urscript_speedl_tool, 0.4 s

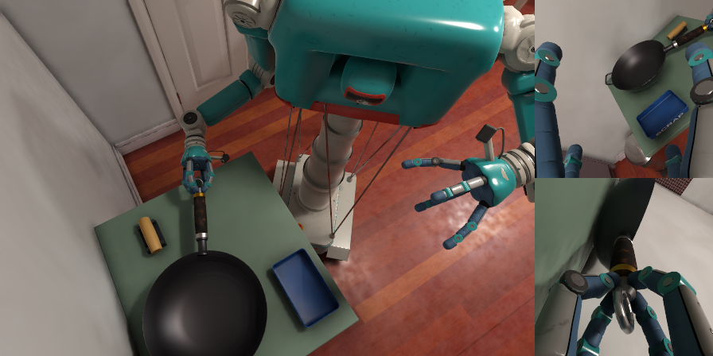R -176 813 349, 16 0 -99, -35 -94 -6, 13, tips 0 -13 122, 13 0 122, 0 13 122, -13 0 122. L 278 511 198, -90 34 -29, -35 -13 93, 126, tips 0 73 123, 73 0 123, 0 -73 123, -73 0 123. Camera 881, 1 90 43, 100 -1 0

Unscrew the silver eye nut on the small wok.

speedl(in_tool([0.001, 0.002, -0.002, -0.01, 0.01, 1.52]), a=5) # right
rq_move(211) # right
set_thumb([0.000, -0.033, 0.007]) # right
set_index([0.041, 0.000, 0.013]) # right
set_middle([0.000, 0.038, 0.012]) # right
set_ring([-0.038, 0.000, 0.012]) # right
speedl(in_tool([0.000, 0.000, 0.000, 0.00, 0.00, 0.00]), a=5) # left
rq_move(0) # left
set_thumb([0.000, 0.000, 0.000]) # left
set_index([0.000, 0.000, 0.000]) # left
set_middle([0.000, 0.000, 0.000]) # left
set_ring([0.000, 0.000, 0.000]) # left
